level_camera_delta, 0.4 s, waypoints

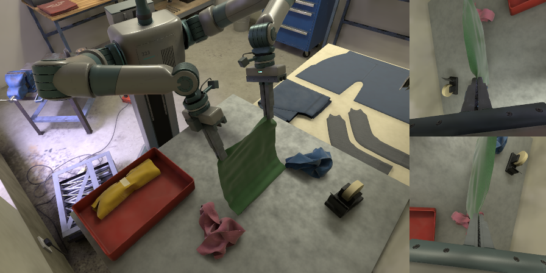R 18 620 497, 34 91 -24, 64 -41 -65, 2. L 189 621 667, 12 89 -44, -64 41 65, 3. Base. Camera 887, -4 73 68, 100 5 0

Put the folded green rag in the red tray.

R414616586508500508501 L413616587505502510501 B500500500
